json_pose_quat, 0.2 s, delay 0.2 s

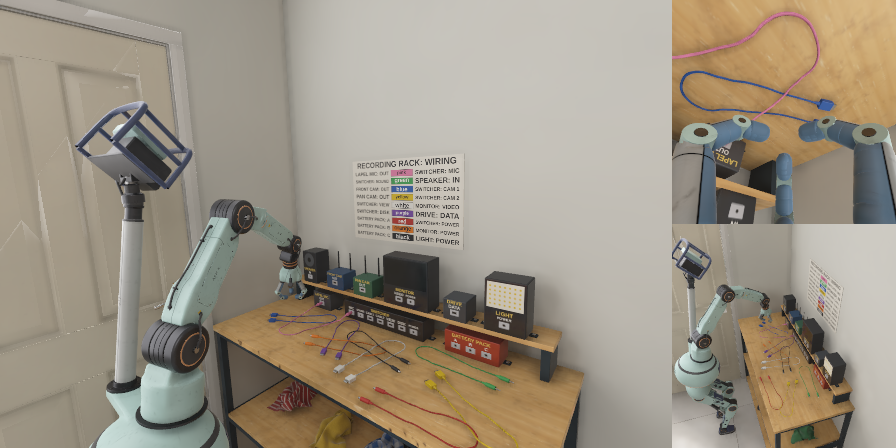R 520 219 120, 14 21 -97, -35 93 16, 34, tips 0 -25 132, 22 13 133, -22 13 133. Base. Camera -336 -857 628, 72 67 -15, 68 -73 -5
{"arm": {"position": [0.520, 0.219, 0.120], "rotation": [0.088, -0.168, 0.977, 0.095], "gripper": 0.034, "thumb": [0.000, -0.025, 0.132], "index": [0.022, 0.013, 0.133], "middle": [-0.022, 0.013, 0.133]}, "base": [0.000, 0.000, 0.000]}

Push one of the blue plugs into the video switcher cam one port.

{"arm": {"position": [0.494, 0.294, 0.076], "rotation": [0.058, -0.451, 0.889, 0.053], "gripper": 0.035, "middle": [-0.021, 0.012, 0.132]}}
